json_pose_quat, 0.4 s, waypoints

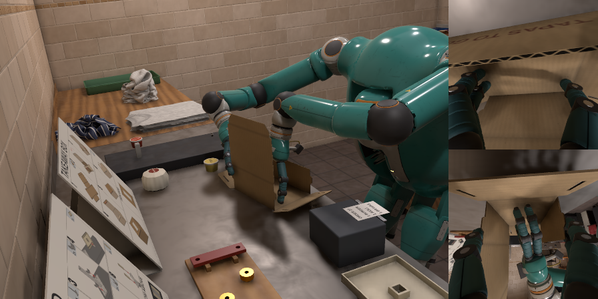R 501 -84 63, -12 76 -64, -99 -15 0, 126, tips 0 -75 146, 12 74 147, -12 73 147. L 499 3 18, 29 -3 -96, 4 100 -2, 120, tips 0 71 144, 12 -69 145, -12 -64 147. Base. Camera 1003 915 542, -36 -86 -36, -90 42 -10
{"right": {"position": [0.501, -0.084, 0.063], "rotation": [0.275, -0.688, 0.590, 0.320], "gripper": 0.126, "thumb": [0.000, -0.075, 0.146], "index": [0.012, 0.074, 0.147], "middle": [-0.012, 0.073, 0.147]}, "left": {"position": [0.499, 0.003, 0.018], "rotation": [0.147, 0.017, 0.989, -0.015], "gripper": 0.120, "thumb": [0.000, 0.071, 0.144], "index": [0.012, -0.069, 0.145], "middle": [-0.012, -0.064, 0.147]}, "base": [0.000, 0.000, 0.000]}

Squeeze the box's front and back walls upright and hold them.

{"right": {"position": [0.505, -0.084, 0.061], "rotation": [0.274, -0.688, 0.590, 0.321], "thumb": [0.000, -0.074, 0.146]}, "left": {"position": [0.498, 0.005, 0.003], "rotation": [0.140, 0.019, 0.990, -0.015], "gripper": 0.105, "thumb": [0.000, 0.064, 0.147], "index": [0.012, -0.063, 0.147]}}
